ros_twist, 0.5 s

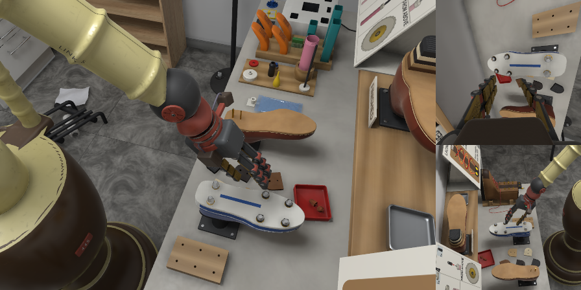R 558 233 263, 44 19 -88, -89 -1 -45, 60. Camera 634 -109 854, -23 54 -81, 92 39 -1

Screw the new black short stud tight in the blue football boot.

twist: {linear: {x: -0.035, y: -0.014, z: 0.039}, angular: {x: 0.16, y: -0.35, z: 0.01}}
gripper: {position: 0.060}
